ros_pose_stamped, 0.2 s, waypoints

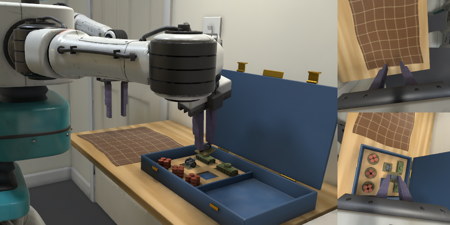R 439 -226 90, 25 27 -93, 95 9 28, 26. L 366 208 72, 0 0 -100, -100 -6 0, 44. Base. Camera -63 -913 364, 48 84 -23, 87 -49 3
right_pose: {position: {x: 0.4394, y: -0.2263, z: 0.0895}, orientation: {x: 0.646, y: 0.740, z: 0.188, w: 0.004}}
right_gripper: {position: 0.0264}
left_pose: {position: {x: 0.3663, y: 0.2085, z: 0.0720}, orientation: {x: 0.726, y: -0.687, z: 0.001, w: 0.001}}
left_gripper: {position: 0.0436}
base: {forward: 0.0000, left: 0.0000, turn_left: 0.000}

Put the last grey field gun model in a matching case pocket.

right_pose: {position: {x: 0.4282, y: -0.2581, z: 0.0836}, orientation: {x: 0.652, y: 0.736, z: 0.183, w: 0.006}}
right_gripper: {position: 0.0000}
left_pose: {position: {x: 0.3664, y: 0.2087, z: 0.0720}, orientation: {x: 0.726, y: -0.687, z: 0.001, w: 0.000}}
base: {forward: 0.0001, left: -0.0001, turn_left: 0.000}
